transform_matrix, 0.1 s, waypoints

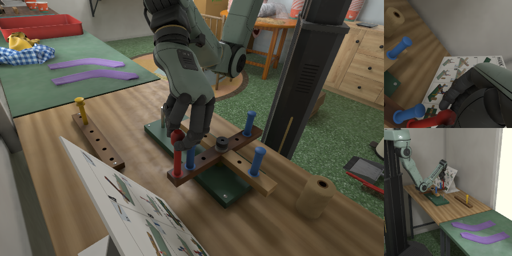R 145 553 181, 16 26 -95, -81 59 3, 24, tips 20 34 149, 31 77 150, 8 77 150, -13 52 67. Base. Camera 24 869 448, 23 -77 -59, -94 -32 5
matrix: -0.572 -0.805 0.156 0.145 -0.763 0.592 0.260 0.553 -0.301 0.030 -0.953 0.181; gripper: 0.024; thumb: 0.020 0.034 0.149; index: 0.031 0.077 0.150; middle: 0.008 0.077 0.150; ring: -0.013 0.052 0.067
base: 0.000 0.000 0.000

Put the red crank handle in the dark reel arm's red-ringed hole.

matrix: -0.573 -0.805 0.153 0.145 -0.763 0.592 0.260 0.553 -0.299 0.032 -0.954 0.181; gripper: 0.040; thumb: 0.020 0.026 0.149; index: 0.031 0.085 0.150; middle: 0.008 0.086 0.150; ring: -0.013 0.051 0.073
